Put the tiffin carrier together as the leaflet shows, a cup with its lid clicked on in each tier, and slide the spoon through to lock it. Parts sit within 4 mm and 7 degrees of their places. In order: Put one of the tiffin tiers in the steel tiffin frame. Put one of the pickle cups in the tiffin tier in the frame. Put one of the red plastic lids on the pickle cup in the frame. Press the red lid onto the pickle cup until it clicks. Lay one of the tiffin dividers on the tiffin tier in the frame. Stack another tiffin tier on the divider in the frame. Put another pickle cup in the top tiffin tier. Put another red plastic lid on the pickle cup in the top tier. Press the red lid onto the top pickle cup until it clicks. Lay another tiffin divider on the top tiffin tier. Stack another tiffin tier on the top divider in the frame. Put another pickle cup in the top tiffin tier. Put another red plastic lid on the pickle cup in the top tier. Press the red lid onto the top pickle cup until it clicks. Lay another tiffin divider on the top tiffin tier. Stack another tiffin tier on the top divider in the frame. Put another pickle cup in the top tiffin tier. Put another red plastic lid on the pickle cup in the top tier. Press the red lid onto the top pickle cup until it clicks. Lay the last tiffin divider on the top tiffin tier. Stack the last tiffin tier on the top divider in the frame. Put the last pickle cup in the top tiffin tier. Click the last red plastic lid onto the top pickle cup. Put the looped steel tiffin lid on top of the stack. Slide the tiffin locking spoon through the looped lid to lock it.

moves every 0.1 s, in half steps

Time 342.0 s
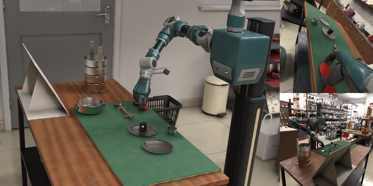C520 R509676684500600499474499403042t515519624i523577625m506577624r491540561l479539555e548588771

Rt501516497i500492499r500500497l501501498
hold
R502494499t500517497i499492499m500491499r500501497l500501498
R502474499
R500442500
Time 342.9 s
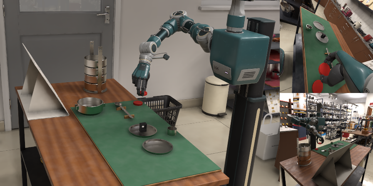C520 R506654688499600500469500405042t515519624i524576625m506577625r490542557l478541552e557580774

R454414548500520500500
R450420553502524499500
R448420554500524500500
R448420554500524500500
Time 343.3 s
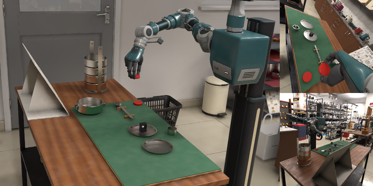C520 R495636699500600499455499411042t515519624i524576625m506576625r490543556l478542551e564576776

R448420554500524500500
R446422555500524500500
R445424556500524500500
R442430559500524500500
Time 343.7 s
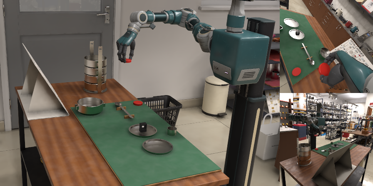C520 R484619711500600499440499420042t515519624i524576625m506576625r490543556l478542551e565576776

R440434563503526501500
R436444565503528501500
R434452569501530502500
R430466574500532500500
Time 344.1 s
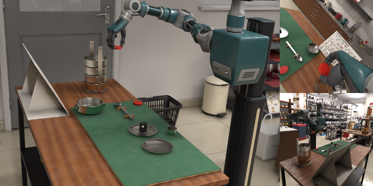C520 R470607725500600499425499434042t515519624i524576625m506576625r490543556l478542551e559579774

R426482576500534500500
R424494577501534502500
R425498578501534502500
R430504574503532501500
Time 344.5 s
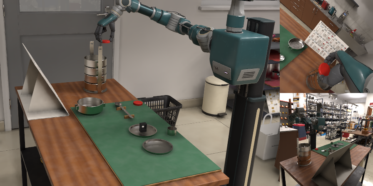C520 R453605741500600498411499454042t515519624i524576625m506576625r490543556l478542551e550584771

R434514566503530501500
R450532553502522503500
R471556533502514503500
R489576516
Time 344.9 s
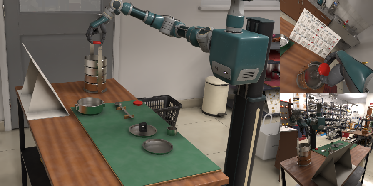C520 R442612753499600498405499469042t515519624i524576625m506576625r490543556l478542551e543588768

R499586505503502501500
R501580502
R502566499
R502546499
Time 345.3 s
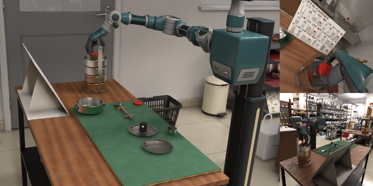C520 R441629754499600499404499471042t515519624i524576625m506576625r490543556l478542551e546587770

R503526498
R503510498
hold
hold
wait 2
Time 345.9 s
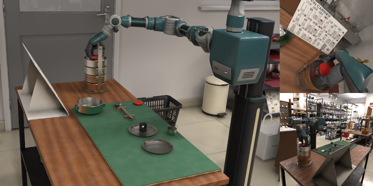C520 R441632754499600499404499471042t515519624i524576625m506576625r490543556l478542551e546587770

hold
R503506498
R503514498501500502500
R503514498
R502510499
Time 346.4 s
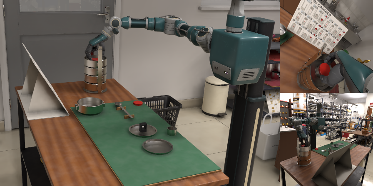C520 R441635754499600500404499471042t515519624i524576625m506576625r490543556l478542551e547587770

R502508499
R503508498t501513498i500494499m500493498
R503504498t500504500i500498500m500498500
Rt500499500i500501500m500501500
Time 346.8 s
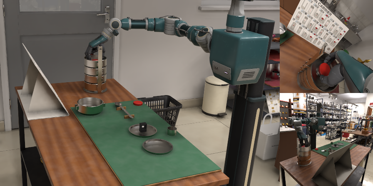C520 R441637754498600500404498471043t515518624i524576625m506577625r490543556l478542551e547587770

Rt500499500i500502500m500501500
Rt500499500i500502500m500502500
Rt500498500i500502500m500502500
Rt500494500i500505500m500505500r500499501l500499501
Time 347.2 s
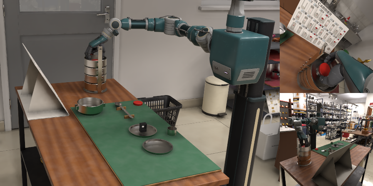C520 R441637754498600500404498471047t515516625i524578625m506579625r490543556l478542551e546587770

Ri500504500m500504500r500499504l500499504
Rm500502500l500499503
Rt500499500r500499507l501498503
Rl501498503
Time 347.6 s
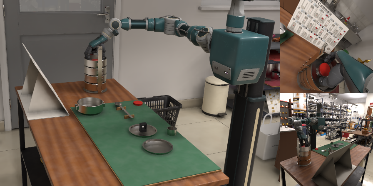C520 R441637754498600500404498471056t515511624i524582625m506583625r490541561l478540555e546587770

Rr500499504
Rr500500502l500500502
hold
Rl500500501
Rl500500501
R502490499l500500501
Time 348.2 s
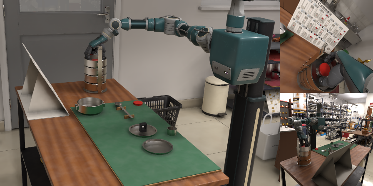C520 R441637754498600500404498471056t515511624i524582625m506582625r490540566l478539559e546587770

R503482498
R503480498
R503482498
R502488499
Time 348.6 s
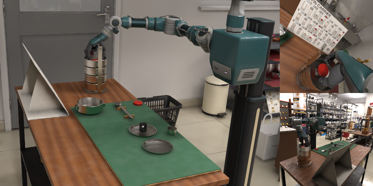C520 R441634754498600500404498471056t515511624i524582625m506582625r490540566l478539559e547587770

hold
hold
Rt500503500i500497500m500497500
Rt500508500i500492500m500492500
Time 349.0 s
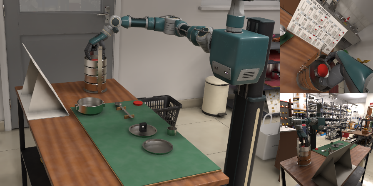C520 R441633754498600500404498471053t515513625i524580625m506581625r490540566l478539559e546587770

Rt500512500i500488500m500488500
Rt500511500i500488500m500488500
Rt500510500i500495500m500495500
Rt500503500i500495500m500495500
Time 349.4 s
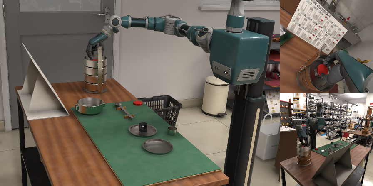C520 R441633754498600500404498471027t515526625i524568625m506569625r490540566l478539559e546587770

Rt500504500
Rt500504499i499497499m500497499
R503500498t500502500i500499500m500499500
R503508498
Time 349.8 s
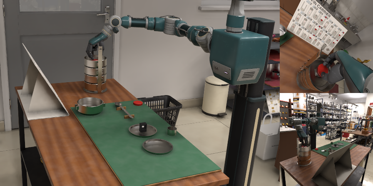C520 R441633754498600500404498471021t515529624i524565625m506565625r490540566l478539559e546587770

R503516498
R503518498
R503522498
R503528498
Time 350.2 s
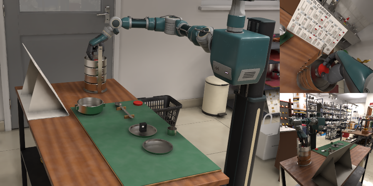C520 R441635754497600499404497471021t515529624i524565625m506565625r490540566l478539559e546587770

R503532498
Rm501500500
R501532497
Rt501498500i499499500
hold
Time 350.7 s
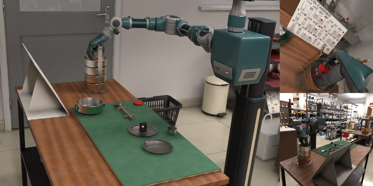C520 R441635754497600499404497471021t515530624i524566625m507565625r490540566l478539559e546587770

R501530497t501498501
R501518497t501498501
R501502497t501500500i500498499m499499500
R499482498t501498500i500501500m499502500
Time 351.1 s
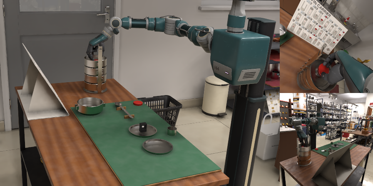C520 R441635754498600499404498471021t515529624i523565625m507565625r490540566l478539559e546587770

R501462497t500493500i500506500m500507500
R504452495t500490501i500510501m500510501
R507460496i500508500m500508500
R504476500m500504500
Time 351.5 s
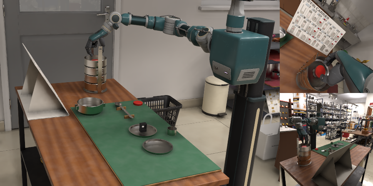C520 R441627754498600500404498471038t515520625i524573626m506574625r490540566l478539559e546587770

R502486499
hold
hold
hold
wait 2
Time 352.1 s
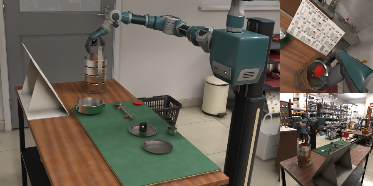C520 R441626754498600500404498471041t515519625i524575625m506575625r490540566l478539559e546587770

hold
Rt500498500i500503500m500501500
Rt500486501i500518499m500510500r500499505l501500502
Rt497467497i499533494m499528497r498509529l501500515
Rt498456488i498541487m498544489r496544547l497521541
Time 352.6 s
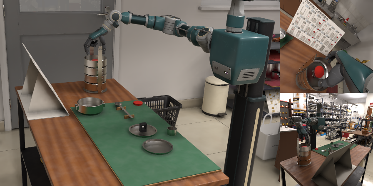C520 R441626754498600500404498471088t513495624i523601622m506595624r489543587l480537570e546587770

Rt501463483i498534484m498540485r496579534l490561538
Rt501477484i498522487r499574509l490583505
Rt501490491m499512492r502545490l492561484
Rr501519491l500524485
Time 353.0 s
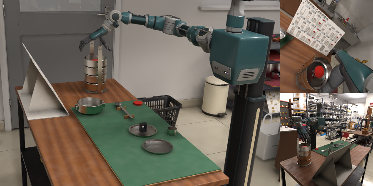C520 R441626754498600500404498471096t515464607i521630607m504629609r487626607l468621589e546587770

Rl501506494
R504486500r500503498l501503496
R504464500t500500499
R502438496
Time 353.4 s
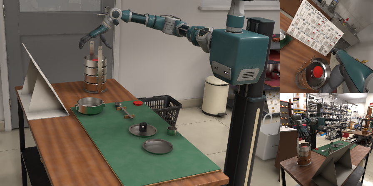C520 R441621754498600500404498470096t515464606i521630607m504631608r487631604l469623586e546587770

R504414491
R512416477t500505505i500495505m500495505r500495505l502495506
R525434455
R537460429500498500500i500494505m500494505r500495504
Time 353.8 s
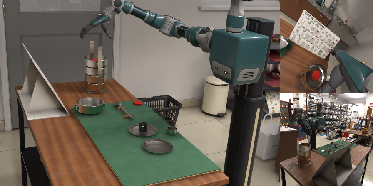C520 R444606747498600500405498470096t515468610i521626611m504626613r487627609l471618592e543589768

R547482410500496500500t500503502i500494504m500494504r500495504
R550496399500494500500t500502502r500496503
R551500396500494500500t500503503
R549500397498496501500i500501500m501500500
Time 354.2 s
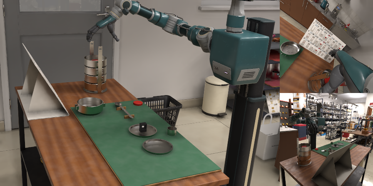C520 R454605727498600500406498467096t515471614i521621614m504621616r488622612l472617592e547586770

R549504397498496501500i500498501m500499501
R550510399498494501500i500500501m500501500
R550518399t500501500m499500500
R550524399499496498500m500500499
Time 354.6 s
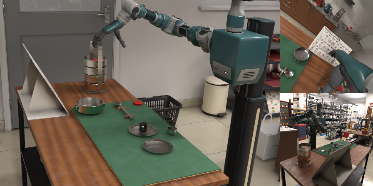C520 R465608705497600500407498464096t515473614i521621615m504621616r488622612l472617592e545587769

R550526399499496498500
R549528402498494501500e469520483
R549530402m500500501e465522479
R549532402500496500500e454528469
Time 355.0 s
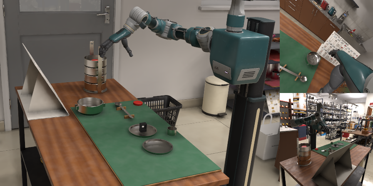C520 R475615685497600499408497461096t515473614i521621615m504621616r488622612l472617592e537592765

R549534402500496500500
R547534403499494498500
R549534402
R549532402498496501500
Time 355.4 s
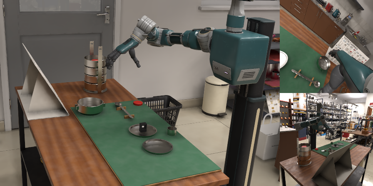C520 R485622664498600499409498459096t515473614i521621615m504621616r488622612l472617592e525601753

R549532402498496501500
R548534404500496500500
R549534402500494500500
R549534402e457538407
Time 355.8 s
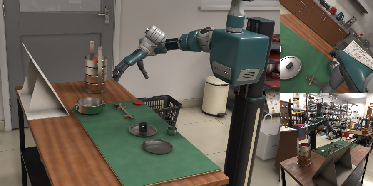C520 R495630644498600499411498455096t515473614i521621615m504621616r488622612l472617592e513611735

R549534402500496500500e462532404
R548534404500496500500
R548534404498494501500
R550534403
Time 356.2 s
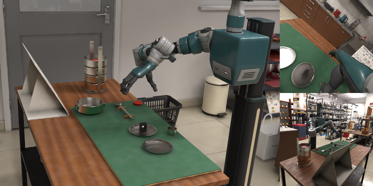C520 R504637623498600499412497452096t515473614i521621615m504621616r488622612l472617592e507618714

R550534403500496500500
R549534402500496500500e499522399
R547534403500496500500e503518403
R548534404498496501500e512518405
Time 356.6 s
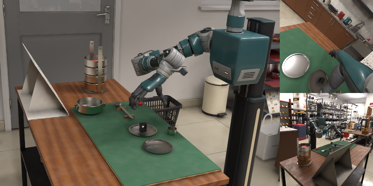C520 R514645603498600499413498450096t515473614i521621615m504621616r488622612l472617592e506623691

R550534403498494501500e518518408
R545540411e522518420
R538550427498496501500
R528558449
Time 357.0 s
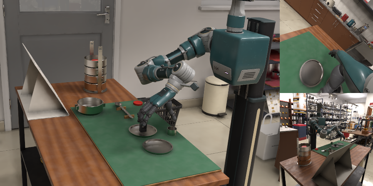C520 R523654586498600499415497448096t515473614i521621615m504621616r488622612l472617592e511627674

R517564469
R510566485500498500500
R504560495
R502544499
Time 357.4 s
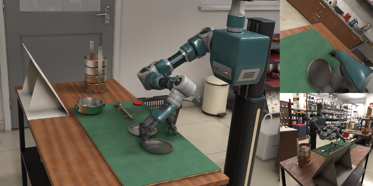C520 R524667583498600499415498447096t515473614i521621615m504621616r488622612l472617592e515633672

R501528502
R501512502
Re496494500
hold
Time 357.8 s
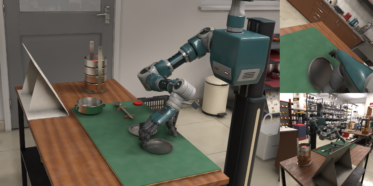C520 R524670583498600499415497447096t515473614i521621615m504621616r488622612l472617592e515635674

R502498499
hold
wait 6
R503502501
hold
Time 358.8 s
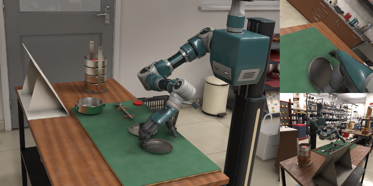C520 R524670583498600499415497447096t515473614i521621615m504621616r488622612l472617592e515634673

hold
hold
R499512498
R497524495502500499500
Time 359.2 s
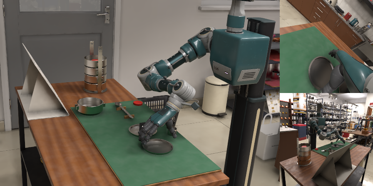C520 R524672583498600499415498447096t515473614i521621615m504621616r488622612l472617592e515635674

R498530497
R501528497
R502526499
R502522499
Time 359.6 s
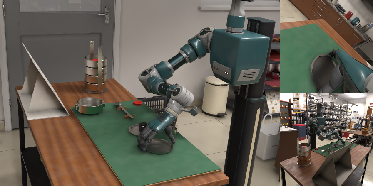C520 R523678582498600499415498447096t515473614i521621615m504621616r488622612l472617592e517637674

R503514501
hold
hold
Rt500502501i501498501m500499501r500498501l500499500
hold
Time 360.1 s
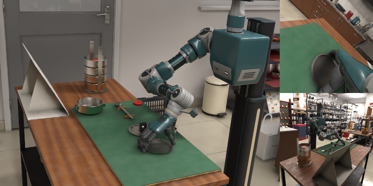C520 R523679582499600499415499447096t515473614i521621615m504621617r488622612l472616593e517638675

Ri500496502m500499500r500497502l500499501
Rt500508504i500494503m500497501
Rt500515506i499491504m500495501
Rt500518508i500490504m500494502r500495504l500496503
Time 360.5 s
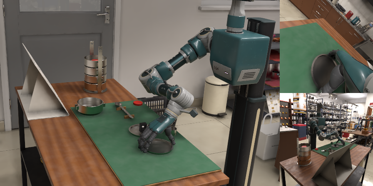C520 R524678582499600499415499447096t515476616i521615618m504619617r488619614l472615594e517638675

Rt501521508i500490504m500494502r500494504l500495504
Rt501520507i500490504
Rt501520506i499490503r500497502l500498502
R499506498t501521506i499488504m500496502r500498501l500498501
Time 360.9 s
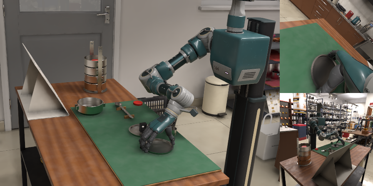C520 R524678583499600500415499447096t515479618i521613620m504615618r488613618l472610598e517637674

Rr500498501
Rt500522506m500495502r500498501l500498501
Rt500523506i499488504
Rt500524506i499487504m501495502r500498501l499501499
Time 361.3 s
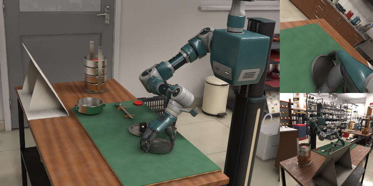C520 R524678582499600499415499447096t515480619i521612620m503614620r488611619l473604602e517637674

R500508500r500496501
Ri499486505m501494503l499502499
hold
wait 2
R500500500
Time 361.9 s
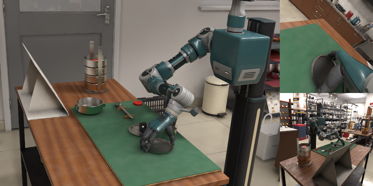C520 R524677582499600499415499447096t515481619i521612620m504614621r487611619l472606601e517637674

R500490500
R498484504
R497480511t498520504i499483505m501493501r501495502
R492486526
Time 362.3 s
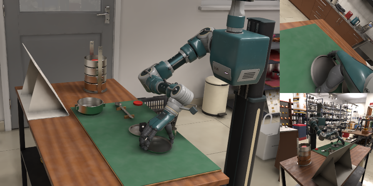C520 R523675583499600499415498447096t516482620i522613620m504615621r487612619l472606601e516637675

R487492540e487492540
R483496550r502493502e484490551
R483494550
R485498541
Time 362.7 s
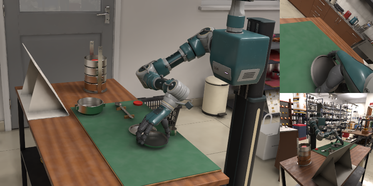C520 R519674593498600499415498447096t516483620i522613620m504615621r487611619l472606601e513635685

R490502531
R496508516
R499510505t498514503i498487504m501495501r501494502
R501508502t499505501i499496501m500498500r500498501
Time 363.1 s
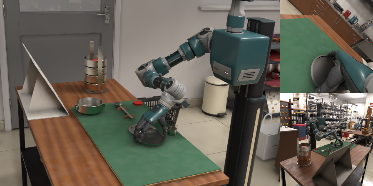C520 R517675597498600499415498447096t516482620i522613620m504615621r487612619l472606601e513635690

R503504501t500499500i500501500m500501500r500501500
R503500498t500498499i500501499m500501499r500501499l500502499
Rt500498498i500501499m500501498r500502498l500503498
Rt498498498i500502498m500502498r500502498l500503498
